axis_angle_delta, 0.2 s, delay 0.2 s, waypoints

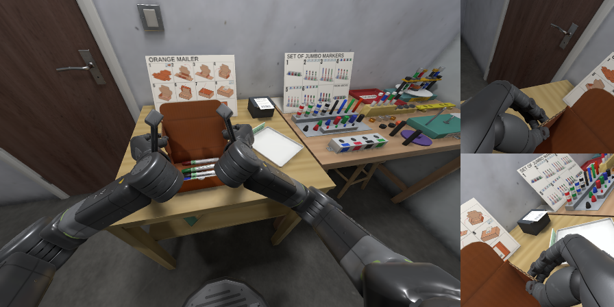R 553 -103 958, 81 36 -47, 41 -91 1, 0, tips 16 39 123, 23 53 125, 6 52 125, -10 43 56, -22 42 51. L 550 100 958, 82 -33 -47, -37 -93 0, 0, tips 18 -39 124, 25 -53 126, 7 -52 124, -10 -43 56, -22 -42 51. Base. Head -12 36. Camera 159 -18 1268, 68 -17 -71, -21 -98 3

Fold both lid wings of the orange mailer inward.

right position: -0.1 0.9 -0.1; rotation: 0.24 -0.03 0.97 2.2; thumb: 0.3 2.9 -1.5; index: -0.3 -1.6 -0.8; middle: -0.1 -1.5 -0.9; ring: 0.0 0.0 0.0; little: 0.0 0.0 0.0
left position: 0.0 -0.7 -0.1; rotation: -0.04 0.08 -1.00 3.1; gripper: 0.0; thumb: 0.2 -3.0 -1.6; index: -0.5 1.7 -0.9; middle: -0.2 1.4 -0.8; ring: 0.0 0.0 0.0; little: 0.1 0.1 0.1
base: 0.0 0.0 0.0
head: 0.1 0.0
